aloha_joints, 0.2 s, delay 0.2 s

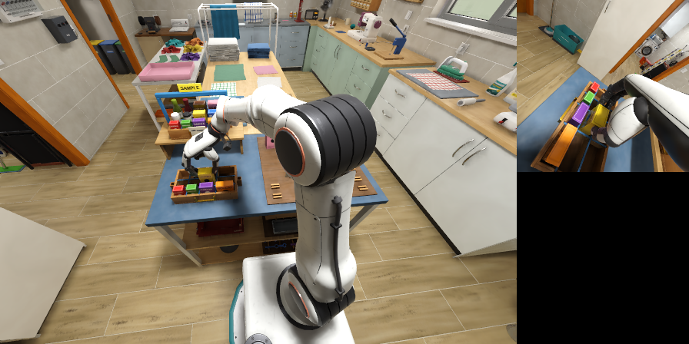R joints -21 16 102 26 66 -111, 520 320 129, 0 1 -100, -1 100 1, 52, tips 22 31 177, 34 104 178, 9 104 177, -14 61 79, -31 60 72. Torso joints 484. Base. Camera 18 149 686, 64 -7 -76, -11 -99 0
[-0.362, 0.274, 1.778, 0.448, 1.156, -1.942, 0.38, 0.022, 0.031, 0.177, 0.034, 0.104, 0.178, 0.009, 0.104, 0.177, -0.014, 0.061, 0.079, -0.031, 0.060, 0.072, 0.484, 0.000, 0.000, 0.000]

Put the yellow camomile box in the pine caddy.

[-0.360, 0.302, 1.808, 0.500, 1.108, -1.983, 0.27, 0.023, 0.050, 0.173, 0.033, 0.094, 0.176, 0.009, 0.094, 0.175, -0.014, 0.062, 0.079, -0.031, 0.060, 0.072, 0.484, 0.000, 0.000, 0.000]
